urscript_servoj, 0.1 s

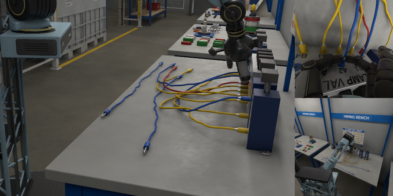R joints 38 48 29 94 -3 30 -101, 828 -164 928, 31 24 -92, 8 96 27, 7, tips 0 -17 156, 30 107 170, 0 13 159, -30 100 174. Torso joints 523. Base. Camera 368 -1426 1293, 9 94 -33, 100 -8 4
servoj([0.6680, 0.8301, 0.5009, 1.6332, -0.0542, 0.5196, -1.7547])
rq_move(243)
set_thumb([0.000, -0.017, 0.156])
set_index([0.030, 0.107, 0.170])
set_middle([0.000, 0.013, 0.159])
set_ring([-0.030, 0.100, 0.174])
set_torso([0.523])
set_base([0.000, 0.000, 0.0000])

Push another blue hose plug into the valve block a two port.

servoj([0.6615, 0.8392, 0.4983, 1.6073, -0.0564, 0.5328, -1.7542])
rq_move(255)
set_thumb([0.000, -0.003, 0.148])
set_index([0.030, 0.100, 0.174])
set_middle([0.000, -0.010, 0.143])
set_ring([-0.030, 0.097, 0.175])
